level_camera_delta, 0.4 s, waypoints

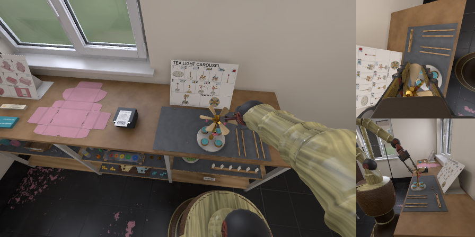R 288 620 417, 22 85 47, 11 46 -88, 36. Base. Camera 865, 0 82 57, 100 0 0

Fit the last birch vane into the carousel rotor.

R492500502500500500464 B500500500
